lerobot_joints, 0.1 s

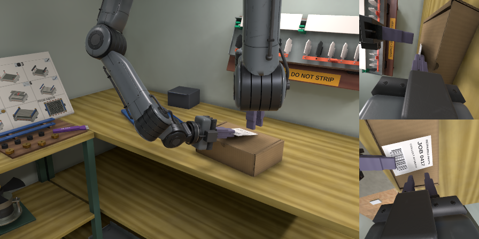R joints -3 8 -52 103 28 -95 -78, 282 -12 128, 0 0 -100, 97 24 0, 29. L joints -27 1 -60 67 67 27 -64, 209 21 100, 98 -3 -19, -19 -5 -98, 0. Torso joints 638. Base. Camera -419 -751 512, 47 81 -35, 87 -50 0
{"right_j1.pos": -3.4, "right_j2.pos": 8.4, "right_j3.pos": -52.5, "right_j4.pos": 102.7, "right_j5.pos": 27.8, "right_j6.pos": -94.6, "right_j7.pos": -78.5, "right_grip.pos": 31, "left_j1.pos": -27.1, "left_j2.pos": 1.3, "left_j3.pos": -60.1, "left_j4.pos": 66.7, "left_j5.pos": 67.0, "left_j6.pos": 26.8, "left_j7.pos": -64.1, "left_grip.pos": 0, "t1.pos": 638.4, "forward.pos": 0.0, "left.pos": 0.0, "turn_left.pos": 0.0}

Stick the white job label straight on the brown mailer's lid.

{"right_j1.pos": -1.9, "right_j2.pos": 6.4, "right_j3.pos": -54.5, "right_j4.pos": 100.2, "right_j5.pos": 27.7, "right_j6.pos": -94.4, "right_j7.pos": -76.5, "right_grip.pos": 31, "left_j1.pos": -27.1, "left_j2.pos": 0.9, "left_j3.pos": -59.7, "left_j4.pos": 65.6, "left_j5.pos": 66.8, "left_j6.pos": 26.9, "left_j7.pos": -63.7, "left_grip.pos": 0, "t1.pos": 638.4, "forward.pos": 0.0, "left.pos": 0.0, "turn_left.pos": 0.0}
